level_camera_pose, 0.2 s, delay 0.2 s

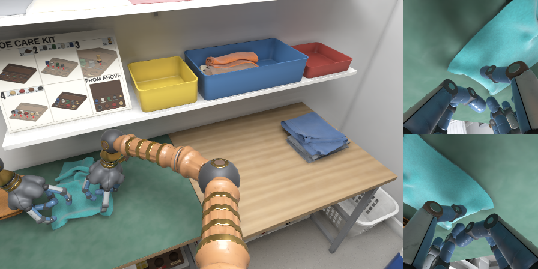R -389 844 636, -32 94 -11, 33 0 -94, 60, tips 0 -25 179, -20 0 142, 0 54 179, -29 0 178. L -557 844 577, 33 94 11, -33 0 95, 55, tips 0 37 179, -21 0 142, 0 -38 179, -60 0 179. Base. Camera 920, 0 64 77, 100 -1 0
R403711409468594489533500406060t500500500i500500500m500500500r500500500 L361711394533594511467500595055t500500500i500500500m500500500r500500500 B500500500

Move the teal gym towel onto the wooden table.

R403711409468594489533500406064t500487500m500491501r492500499 Lr497500500
